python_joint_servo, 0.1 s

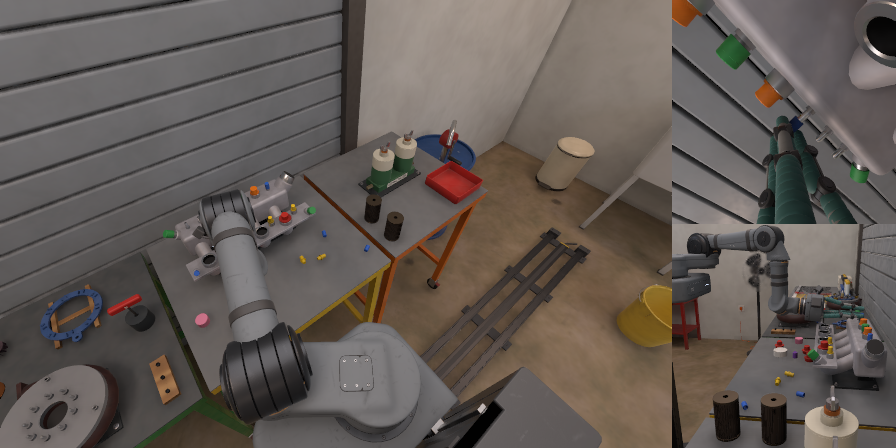R joints -53 68 77 101 15 -100 122, 766 42 1027, 100 1 -9, -9 0 -100, 17. Torso joints 879. Base. Camera 1 122 1710, 52 -40 -76, -61 -79 0
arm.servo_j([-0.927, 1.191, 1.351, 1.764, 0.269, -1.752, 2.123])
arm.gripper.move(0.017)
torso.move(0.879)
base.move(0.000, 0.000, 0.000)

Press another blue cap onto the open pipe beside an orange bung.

arm.servo_j([-0.924, 1.186, 1.372, 1.747, 0.274, -1.754, 2.123])
arm.gripper.move(0.000)
